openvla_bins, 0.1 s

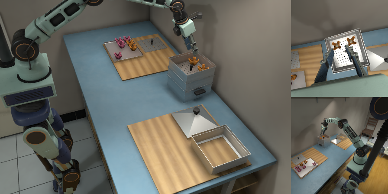R 233 -244 1403, 37 57 73, 44 59 -68, 47. Base. Camera 1822, 0 -76 -65

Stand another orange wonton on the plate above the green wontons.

115 118 139 127 127 131 86 128 128 128
